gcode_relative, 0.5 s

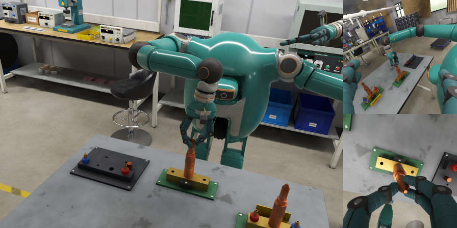R 504 -23 178, 5 -8 -100, 34 -94 9, 5, tips 0 -9 142, 12 14 146, -12 13 145. L 131 241 449, 67 -72 -19, -73 -59 -34, 126, tips 0 75 145, 12 -74 147, -12 -74 147. Base. Camera 1267 120 681, -85 -25 -47, -31 95 6

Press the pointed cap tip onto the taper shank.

T1 G91 G1 X-0.1 Y-0.9 Z0.2 A0.2 B0.0 C0.0 S0.0
T1 M100 (thumb) 0.0 -3.8 4.9
T1 M100 (index) 0.0 2.7 2.1
T1 M100 (middle) 0.0 3.0 2.1
